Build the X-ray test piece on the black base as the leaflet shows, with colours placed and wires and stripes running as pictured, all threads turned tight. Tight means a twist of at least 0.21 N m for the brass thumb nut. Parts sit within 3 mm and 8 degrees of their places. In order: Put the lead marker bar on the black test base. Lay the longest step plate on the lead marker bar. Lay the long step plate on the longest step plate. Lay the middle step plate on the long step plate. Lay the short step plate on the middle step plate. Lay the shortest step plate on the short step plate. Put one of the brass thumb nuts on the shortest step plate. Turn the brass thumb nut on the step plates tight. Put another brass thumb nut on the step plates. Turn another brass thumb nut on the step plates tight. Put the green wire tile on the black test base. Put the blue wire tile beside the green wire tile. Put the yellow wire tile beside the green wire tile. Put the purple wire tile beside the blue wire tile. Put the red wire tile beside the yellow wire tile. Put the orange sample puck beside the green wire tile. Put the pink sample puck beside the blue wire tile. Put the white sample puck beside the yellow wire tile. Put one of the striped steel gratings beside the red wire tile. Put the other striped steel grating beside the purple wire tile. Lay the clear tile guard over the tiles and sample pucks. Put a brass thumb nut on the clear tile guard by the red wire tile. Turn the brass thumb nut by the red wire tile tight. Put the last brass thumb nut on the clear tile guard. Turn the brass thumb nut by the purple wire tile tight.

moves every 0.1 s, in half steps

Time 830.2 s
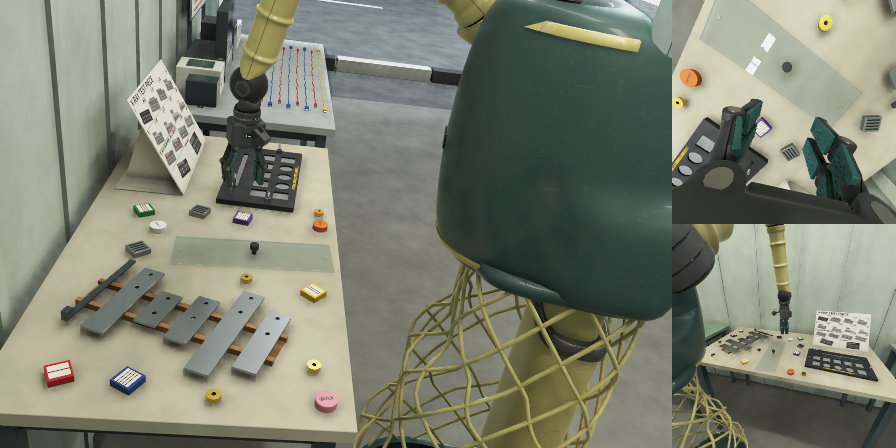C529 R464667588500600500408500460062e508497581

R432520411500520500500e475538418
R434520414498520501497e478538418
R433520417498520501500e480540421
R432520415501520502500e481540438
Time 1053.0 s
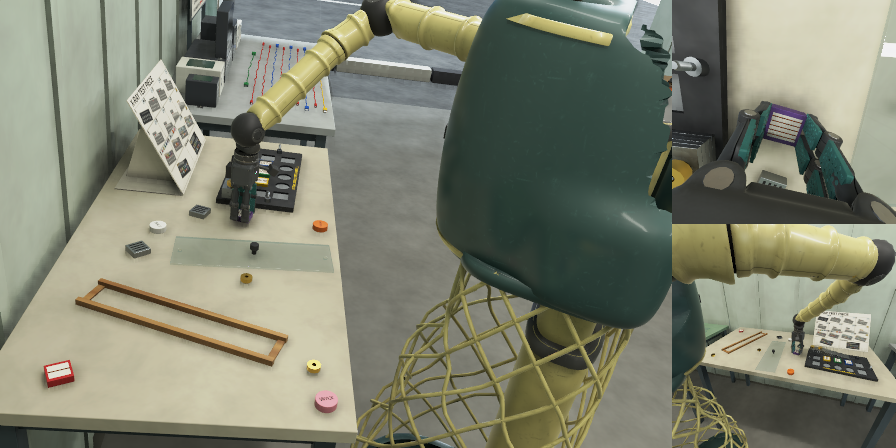C529 R464704616500600500484500401043e541575677

R502436518500508500500e526462521
R503434539500516500500e535464527
R504446563500526500500e544472533
R504466584501534502500e552482537
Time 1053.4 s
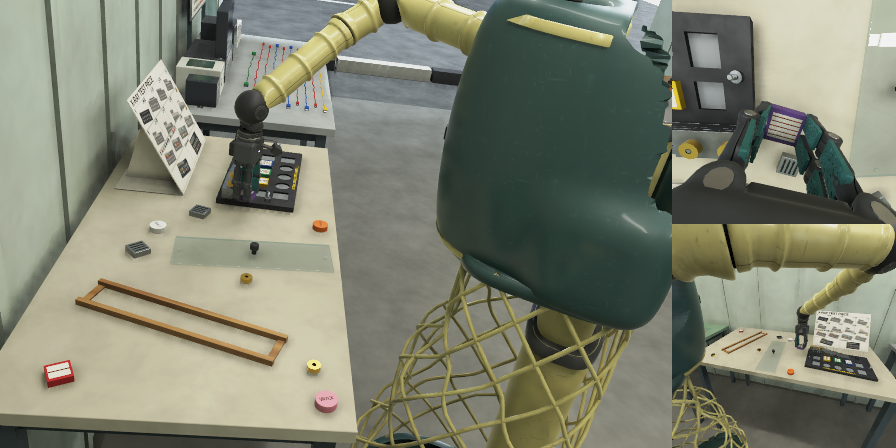C529 R465689624499600500473500404043e549568683

R507486599501540502500e550490534
R507496606501542502500e551494533
R507496609501542502500e550500531
R510500607503544501500e548500528
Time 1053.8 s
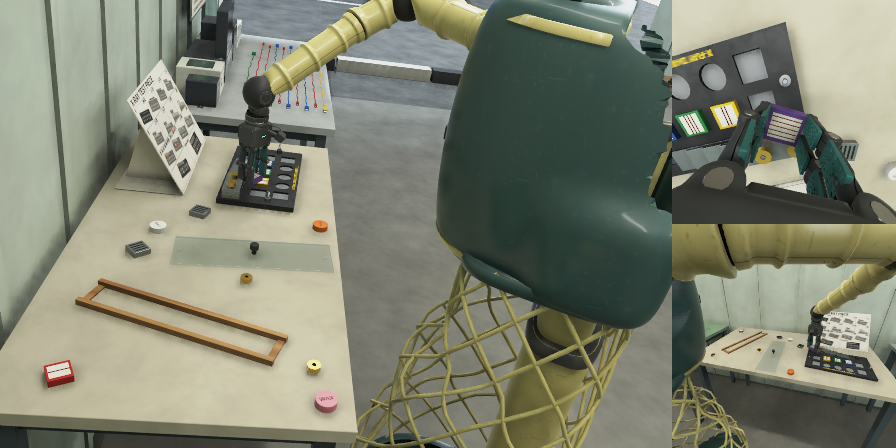C529 R466687647498600501445500416043e560566690

R509500608504544502500e543500524
R509500608502544503500e546504524
R509498608502544503500e541502521
R509500608502544503500e540506519
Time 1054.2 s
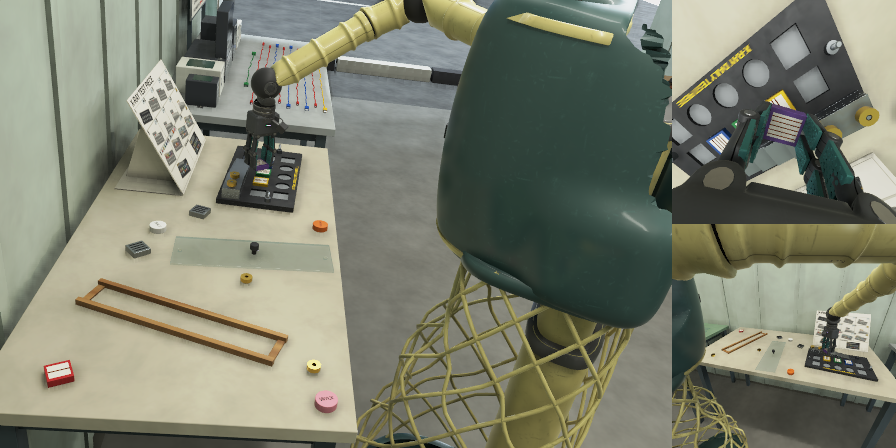C529 R468688671497600503420500439043e569567695

R506498608502542503500e532506515
R506498608501542504500e528504512
R507498606501544504500e525510512
R509498605502544503500e524510510
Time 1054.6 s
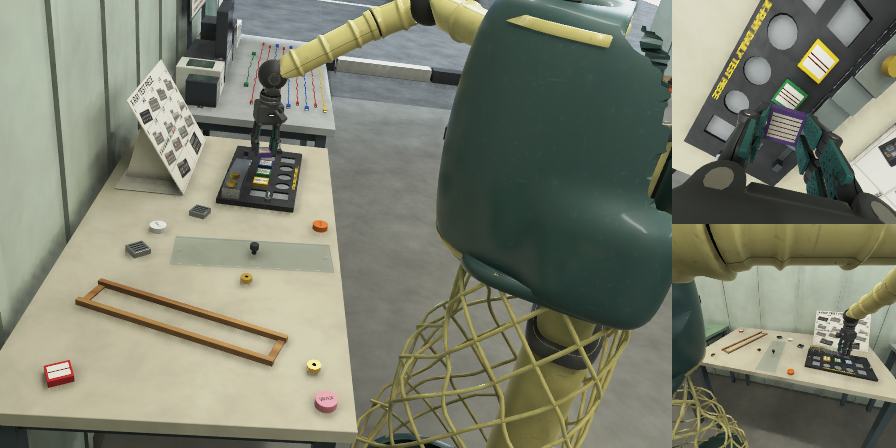C529 R469687694496600504405497468043e576569698

R509502601502540503500e517514508
R506506586501534504500
R505514571501530504500
R504524548501520502500
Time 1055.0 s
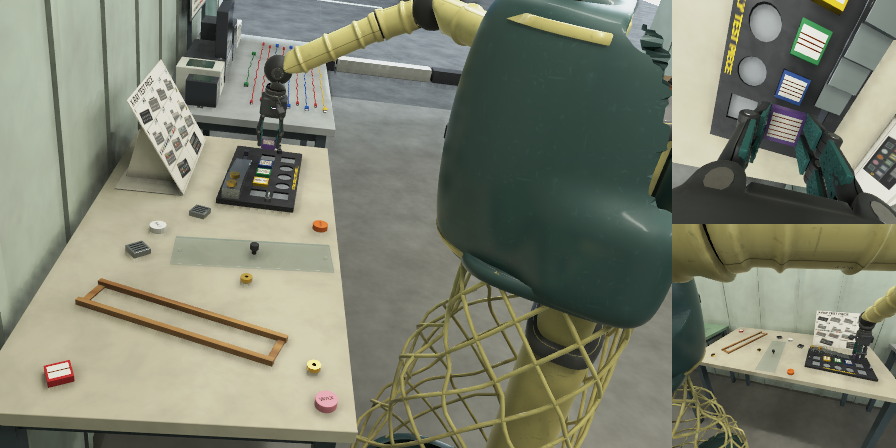C529 R471689714495600505400495495043e578572699

R500530529503512501500
R501528512
R501520502501502502500
hold
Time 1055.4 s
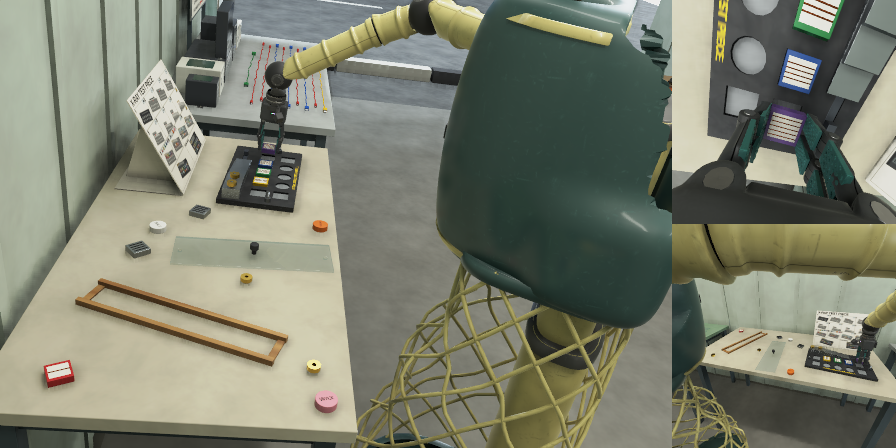C529 R471695718494600506400494501043e576575698

R499500498
R499498498
hold
hold
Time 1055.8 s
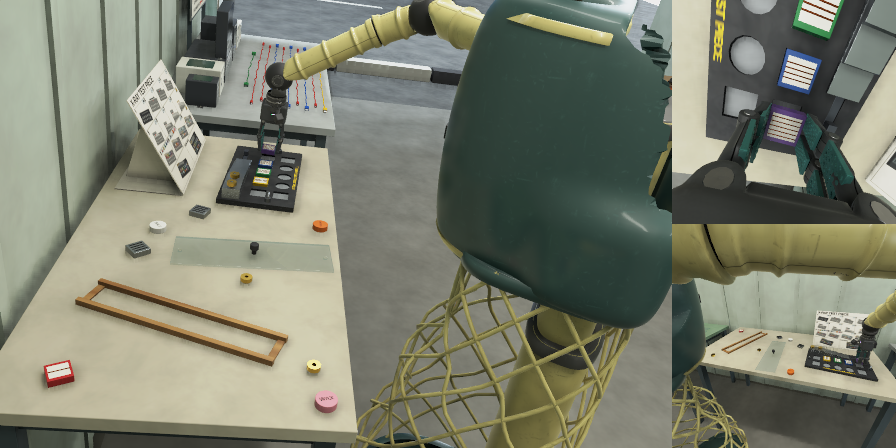C529 R471696718494600506400494501043e576576698

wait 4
R501498497
hold
hold
R499498498
hold
hold
hold
R498506501
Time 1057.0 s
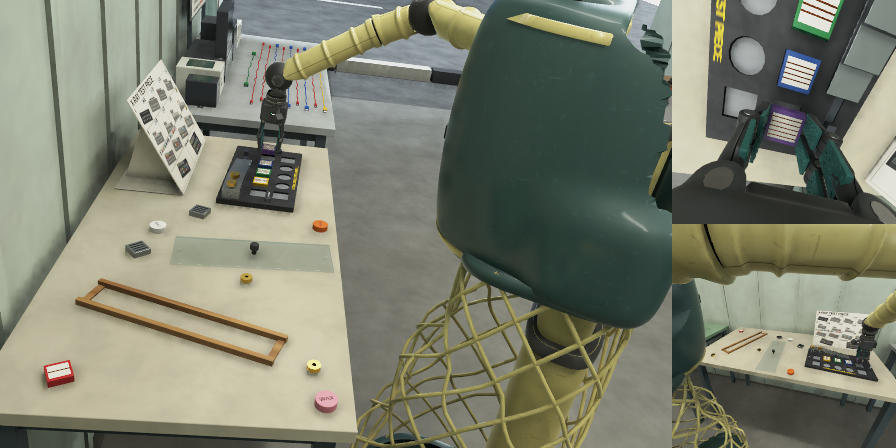C529 R471696718494600506400494501043e576575698

R497514502500498500500e496518498
R498518501
R500520500
R499514498
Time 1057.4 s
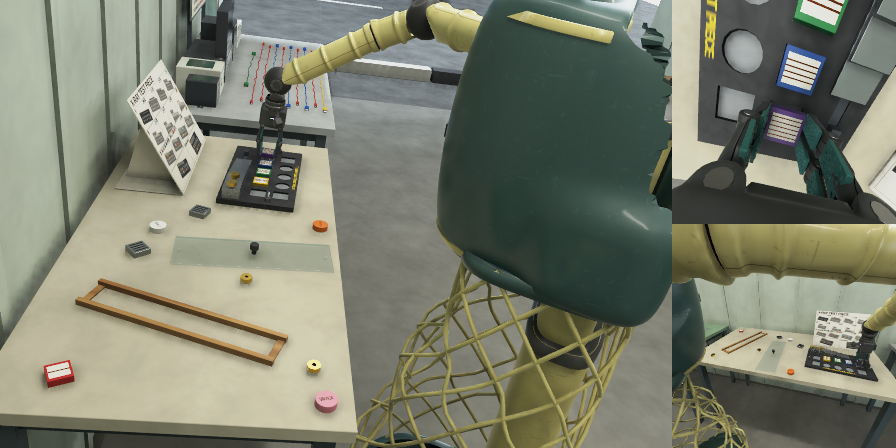C529 R470700718494600506400494500043e575579698

R501508497
R504504495
R505502494
R503502498498500497500
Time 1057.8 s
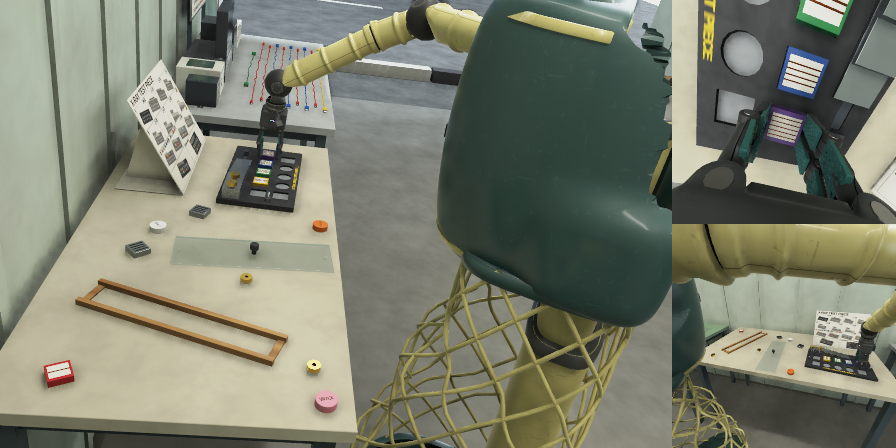C529 R471701718494600506400494500043e575579698

R500504500494500495500
R496506501490500492500
R496506501492500491500
hold
